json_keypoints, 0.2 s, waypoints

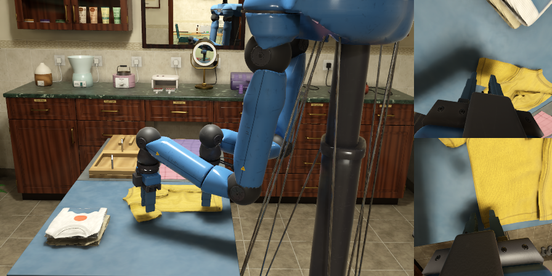R 286 51 46, 7 -3 -100, 34 -94 5, 29. L 443 160 50, 6 -5 -100, 72 -68 8, 29. Base. Camera -102 1226 644, 30 -91 -30, -95 -32 2
{"right": {"points": [277.3, 55.2, 165.4, 277.4, 74.2, 44.5, 294.0, 28.6, 47.1]}, "left": {"points": [435.5, 166.2, 169.4, 460.4, 143.3, 51.7, 424.6, 177.2, 47.9]}, "base": [0.0, 0.0, 0.000]}

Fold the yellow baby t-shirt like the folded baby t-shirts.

{"right": {"points": [270.1, 54.1, 157.2, 269.2, 72.4, 36.2, 285.4, 26.6, 38.9]}, "left": {"points": [433.1, 167.9, 160.2, 457.0, 145.2, 42.2, 421.2, 179.1, 38.8]}}
